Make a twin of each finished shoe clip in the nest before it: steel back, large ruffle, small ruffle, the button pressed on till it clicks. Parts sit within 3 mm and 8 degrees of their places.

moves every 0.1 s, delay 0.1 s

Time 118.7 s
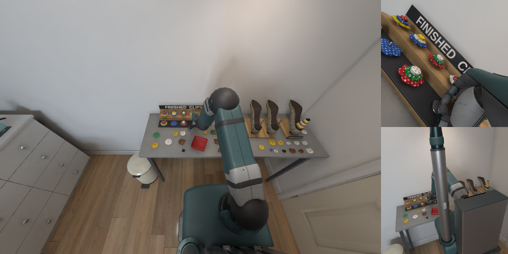C552 R506696411494597526480474594000t518537606i519552608m507544567e527574333

hold
hold
hold
Rt500501500i500499500m500500501
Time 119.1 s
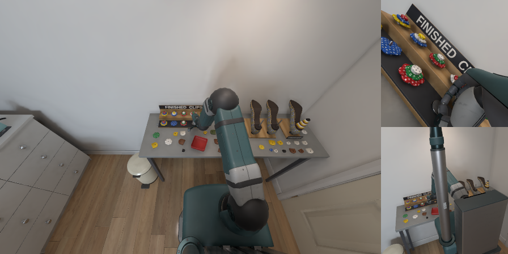C552 R506696411494597526480474594000t518537606i519552608m507544567e527574333

Rt500499500i500499500m500500499
Rt500498500i500502500m500500499
Rt500496500i499504500m500500499
Rt500493500i499510499m500500502
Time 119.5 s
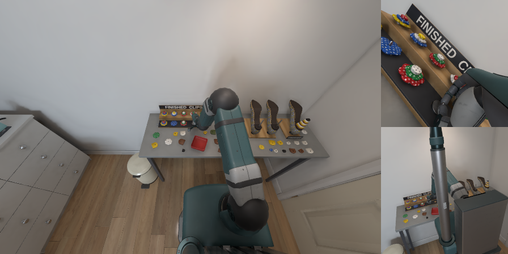C552 R506696411494597526480474594000t517535606i519554608m507544566e527574333

Rt500495500m500498504
Rt500499500i499505500m500498504
Rt500502500m499500505
Rm499501504
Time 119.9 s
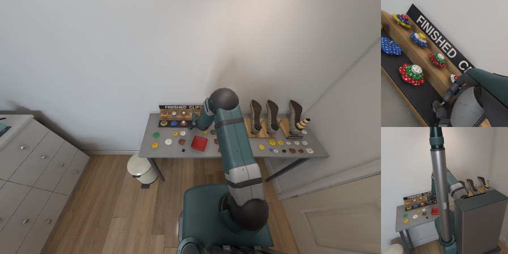C552 R506697411494597526480474594005t517531606i518561607m507542570e527574333

Ri500501501
R500498500
R500496500m500501501
R501493500
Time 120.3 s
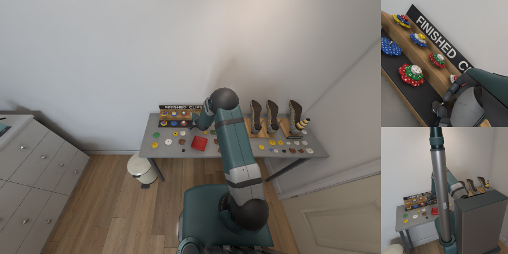C552 R506696411494596526480474594005t517532606i518562608m506543573e527574333

R502489500m500500501
R503486500
R503487500499501500500
R503491500
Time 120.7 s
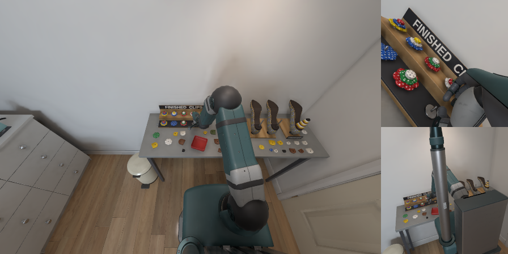C552 R507691411495597525480474595005t517533606i518562608m506543574e528570330

R502496500500500500500
hold
hold
R495496496500499500500t500494500i499505499
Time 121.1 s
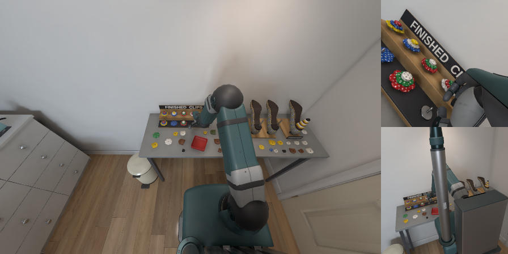C552 R508690411495597525480474595005t517532606i518562608m506543574e528569330

R489493490500498500500t499484502i498517500
R478492481499496500500t498482503i497517502
R469495474497494500500
R461497468494493501500
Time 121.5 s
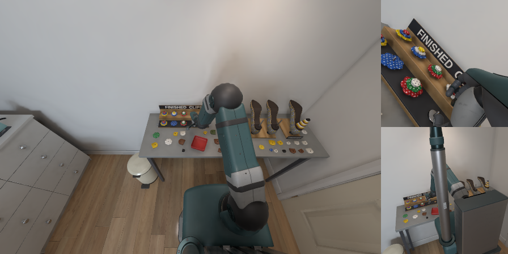C552 R500687404493597524475476594030t516516609i515579610m506543574e525565326

R457499464491493501500
R455499462490493501500i500501500
R453500462489493500500
R453501462489493500500
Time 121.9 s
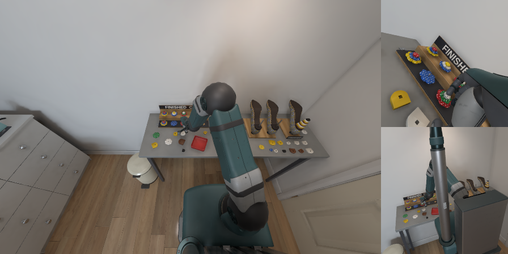C552 R482687389491599510466488593033t515514609i515580610m506543574e517561320

R454502462490493500500
R457506465492493499500
R462511469494493499500
R473513478496495500500
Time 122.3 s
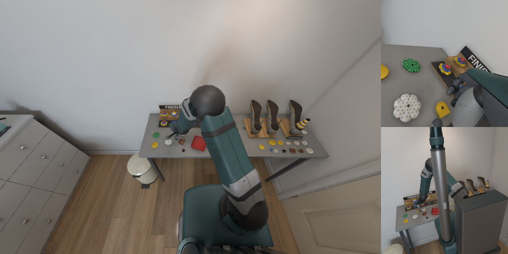C552 R466689375492600497457499590033t515514609i515580610m506543574e508561315

R483512485498497500500
R492508493500498500500
hold
hold
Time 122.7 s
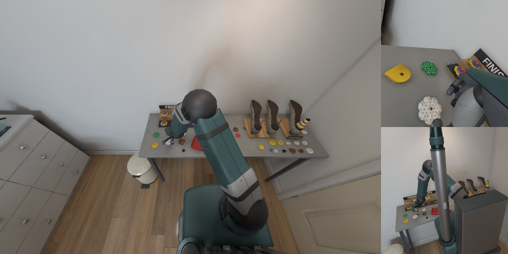C552 R461693371492600496454500589033t515514609i515580610m506543574e505563315

hold
R498504499
R496510498
R496516498500499500500
R497518498
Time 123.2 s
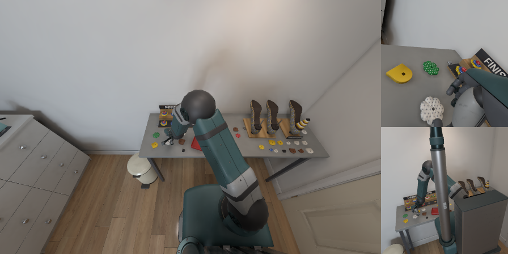C552 R460696370492600496453500589033t515514609i515580610m506543574e503566317

R498515499
R499511499
hold
R500502500
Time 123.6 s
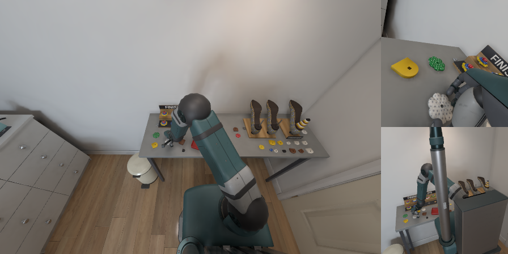C552 R460701370492600496453500588033t515514609i515580610m506543574e502569318

hold
hold
R500502500t501504498i501495498
R500503500t501505497
Ri501495498
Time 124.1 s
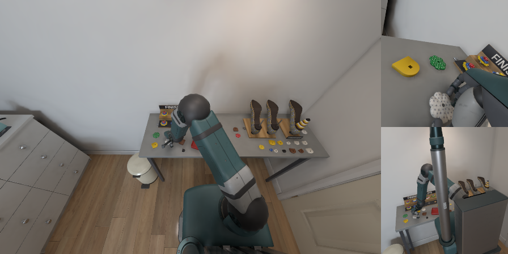C552 R459702370492600496453500588030t516516607i516578609m506543574e502570319

Rt500501500i500499500
Rt499502501i500497500m500500498
Rt499505500i501493499m500500497
Rt500506500m500500497
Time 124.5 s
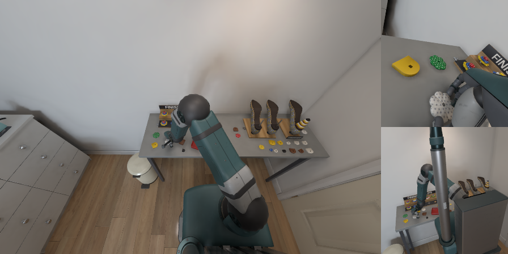C552 R459702370492600496453500588029t516516607i516577609m506543573e502570319

Rt500508498i501492497m500500497
Rt500506499i501495498m500500497
Rm500500497
Rt500505499i501496499m500500497
Rt500504499m500500497
Rt500503499i500497499m500500497
Rm500501498
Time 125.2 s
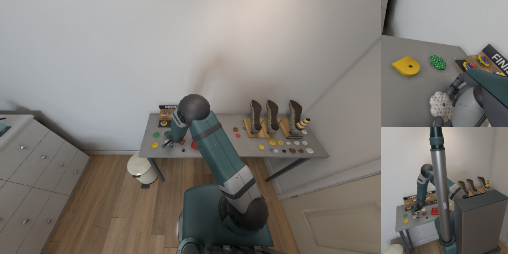C552 R459702370492600496453500588029t516517607i516577608m506543566e502570319

Ri500497499
R500500500t500502499m500501500
R500496500m500500501
R501490501m500500502
R503481503501502501500
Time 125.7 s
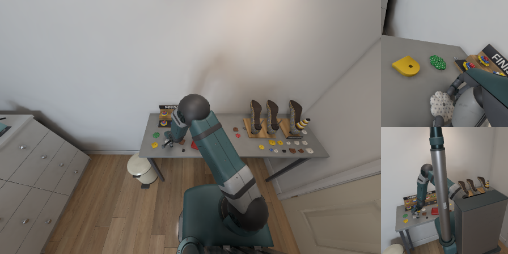C552 R460701370492600496453500588029t516517607i516578608m506544566e502568318

R507475505501504503500i500497499
R515472511502508506500
R523473519503512508500t499501500
R528480523504514509500
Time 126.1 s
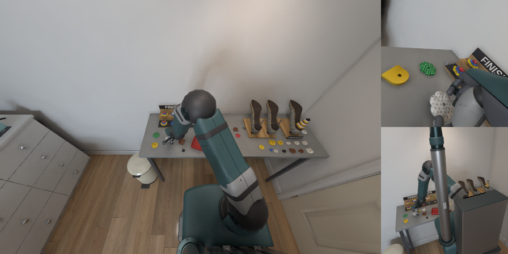C552 R464691373486599499460495592029t516518607i516578608m506544567e508561316

R530489524504515510500
R530495524505515510500
R531499524505514510500
R531500524506514510500
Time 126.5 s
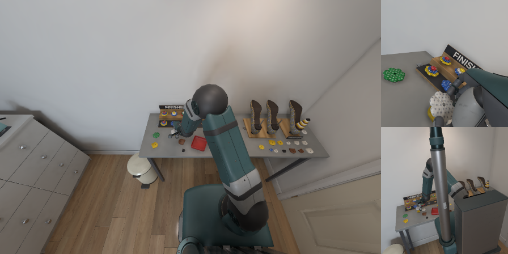C552 R474686383473596509482485597029t516517607i516578607m506544567e515561319

R530501525507514511500
R531501525507514511500
R532501525507513511500
R534501527507513511500
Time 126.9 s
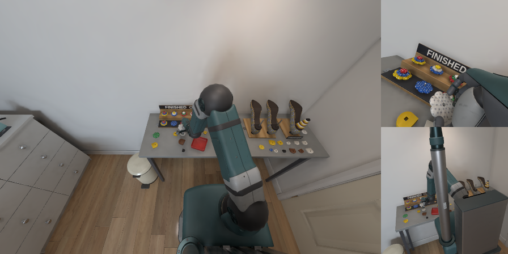C552 R486686394462589524504476597029t516517607i516578607m506544567e520566325

R536503529507513510500
R536505529506512508500
R533508526504509505500
R525509519502506502500
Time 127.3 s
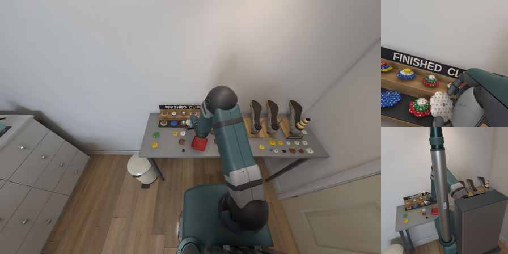C552 R499687406456581539524469592029t516517607i516578607m506544567e526573332

R516509512501504500500
R508506506501502500500
R504503502
hold
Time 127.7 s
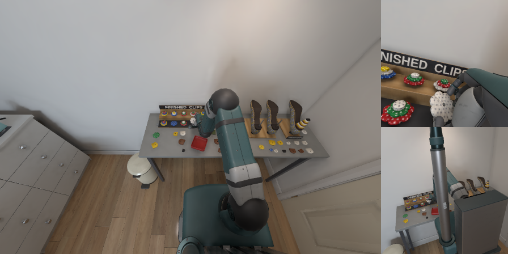C552 R505691410457580542529468590029t516517607i516578607m506544567e528576334

hold
R500503499
R499507499
R499509499
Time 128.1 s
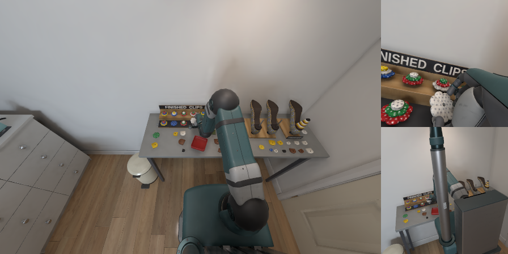C552 R505691410457580542529468590029t516517607i516578607m506544567e528577335

R499508500
R500506500
R500504500500500500500
R500503500
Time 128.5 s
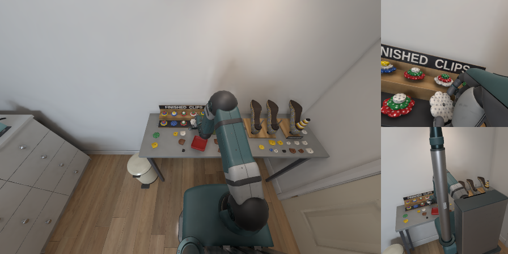C552 R505694410457580542529468590029t516517607i516578607m506544567e528579336

hold
hold
hold
Rt500501500i500499500
Rt500499500i500499500
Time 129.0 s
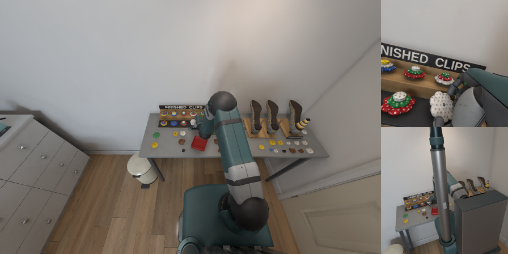C552 R505695410457580542529468590029t516517607i516578607m506544567e528580336

Rt500498501i500502503
Rt499496503i499504506
Rt498493507i499506509m500500502
Rt499494506i499503505m500499504
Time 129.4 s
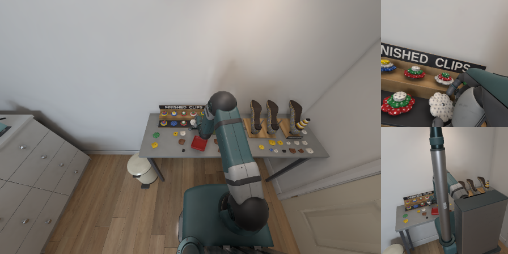C552 R505695410457580542529468590035t515513610i515581613m506544567e528580336

Rt500497504i500503503m500499505
Ri500504501m500500505
R499502501m500500503
R499501501t499498501i500505500m500500502
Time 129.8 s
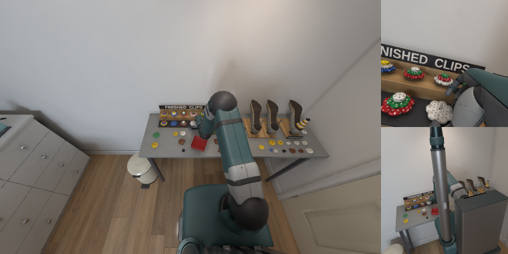C552 R505694410457580542529468590035t516512614i515581616m506544573e528579336

R498500501i500505500
R498498501
R500495500i500505500
R503489499i500505500
R512485496500502500500i500501500
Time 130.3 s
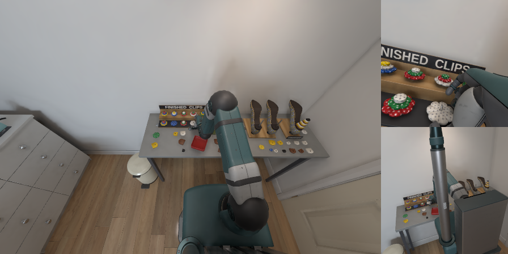C552 R505693410457580542529468590040t515510615i515585615m506543574e528577335

R525483492500504500500t501501499i500498499
R538485488498506499500
R547491485495508497500i500498500
R552496483493508496500
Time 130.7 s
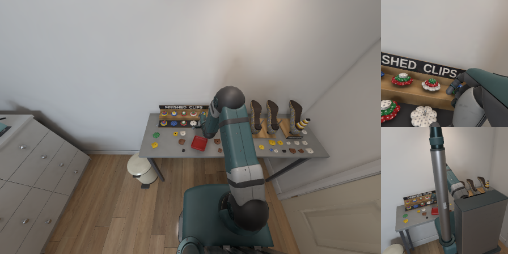C552 R517687406461581543534469589038t515511614i515584615m506543574e535569331

R554499483492508496500
R555500483490508496500i500499500
R555500483489508496500
R555499483489508496500
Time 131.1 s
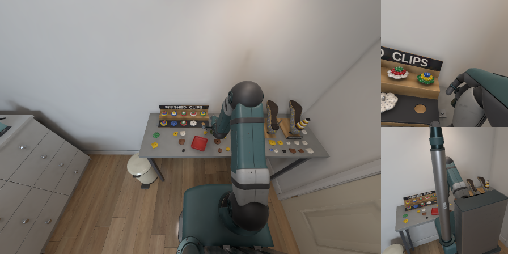C552 R539686399470588537543478587038t515511614i515584615m506543574e546563327

R555499483489508497500
R556500483488508497500
R556500483489509498500
R556501483490509499500
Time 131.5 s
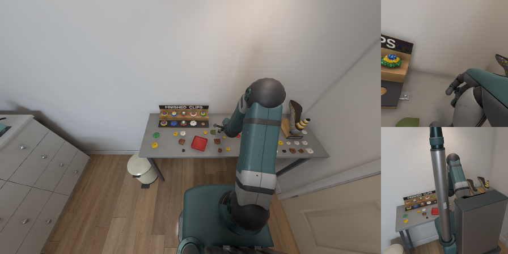C552 R561687392478594525552490584038t515511614i515583615m506543574e556558321

R556502482491509499500
R553505483492509499500
R548510485495509500500
R537514488497507500500
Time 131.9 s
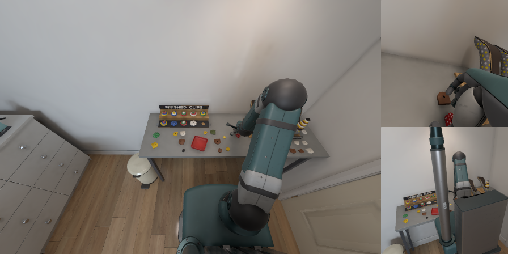C552 R582688385481597517563499578038t515511614i515583615m506543574e566558318

R525515492499505499500
R514511496
hold
R502501499
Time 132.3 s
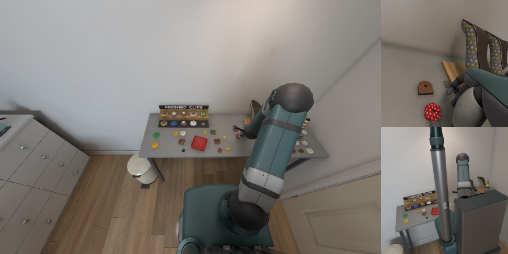C552 R591693382482597517568500574038t515511614i515583615m506543574e570561320

hold
hold
R499503501498496498500t501505493i501495492
R497507503495491495500
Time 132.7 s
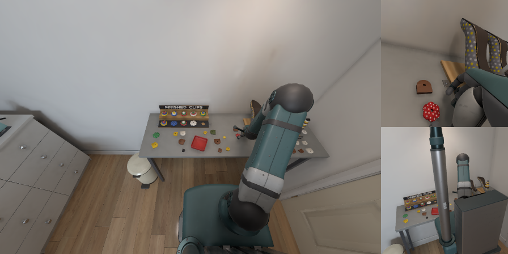C552 R591693382482597517567500574037t515511614i515583615m506543574e570562320

R496509504494488493500i500496494
R496509504495487493500t500503498i500497499
R497511502496489493500i500498499
R498513502497491495500t500501500i500499500
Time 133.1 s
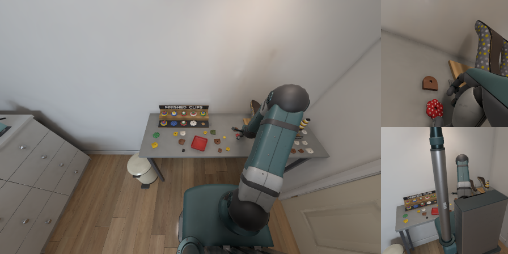C552 R590697383490599507554500584029t516516607i516577608m506543574e570564322

R498513502498495497500t500503499i500497499m500500499
R499510501t500501500i500500501m500500501
R499506500
R500502500500500500500t500499500m500500501
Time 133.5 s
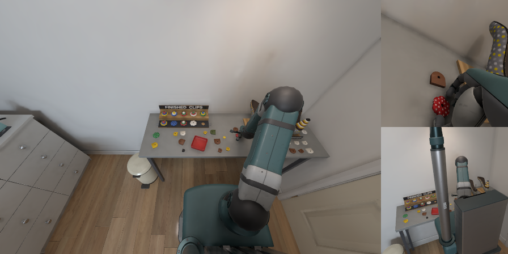C552 R590702383493600504549500587026t516519606i516575607m506543574e570568325

hold
hold
Rt501505500i501495500
hold
Ri500495500
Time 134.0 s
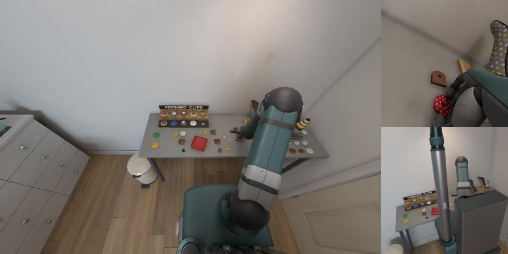C552 R590702383493600504549500587022t517521607i517572608m506543575e570568325

Rt500502500i500495500
Rt500498500i500499500
Rt499499499i500498499m500500499
Rt500501499i501498498m500500497
